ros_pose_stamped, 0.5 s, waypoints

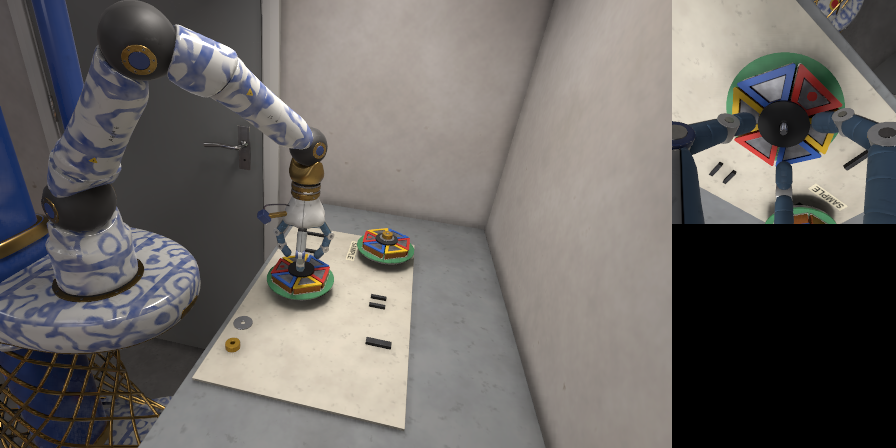R 432 165 89, 0 -5 -100, -21 98 -5, 59, tips 0 -38 140, 33 19 140, -33 19 140. Base. Camera 624 -524 561, -15 87 -47, 97 21 8
pose: {position: {x: 0.4323, y: 0.1649, z: 0.0886}, orientation: {x: 0.106, y: -0.994, z: 0.026, w: 0.002}}
gripper: {position: 0.0595}
thumb: {thumb_x: 0.0000, thumb_y: -0.0378, thumb_z: 0.1403}
index: {index_x: 0.0327, index_y: 0.0186, index_z: 0.1401}
middle: {middle_x: -0.0327, middle_y: 0.0189, middle_z: 0.1401}
base: {forward: 0.0000, left: 0.0000, turn_left: 0.000}

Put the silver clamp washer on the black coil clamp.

pose: {position: {x: 0.4026, y: 0.1069, z: 0.0966}, orientation: {x: 0.173, y: -0.985, z: 0.013, w: 0.003}}
gripper: {position: 0.0454}
thumb: {thumb_x: 0.0000, thumb_y: -0.0331, thumb_z: 0.1339}
index: {index_x: 0.0253, index_y: 0.0148, index_z: 0.1326}
middle: {middle_x: -0.0258, middle_y: 0.0152, middle_z: 0.1326}
base: {forward: -0.0001, left: -0.0002, turn_left: 0.000}
